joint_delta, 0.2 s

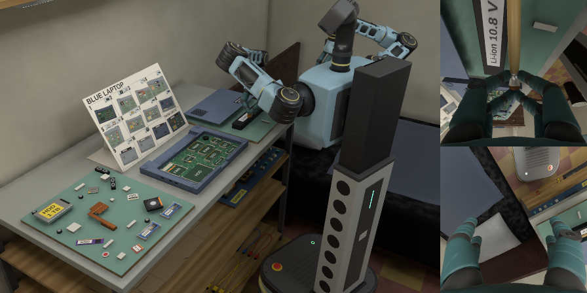R joints 113 85 -81 135 115 -110 -24, 302 -294 1042, 0 0 -100, 20 98 0, 112, tips 19 -66 131, 19 66 131, -19 66 131, -19 -66 131. L joints 111 6 -117 84 119 -94 98, 417 60 913, -23 36 -90, -86 -51 1, 6, tips 19 12 131, 19 -10 132, -19 -5 130, -19 6 130. Torso joints 636. Base. Camera -757 1159 1740, 66 -53 -53, -62 -78 0

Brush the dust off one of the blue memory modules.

R502503502505503499502500r500500500 L503502501507501501504494t500488495i500520490m500515491r500485491 B510493539
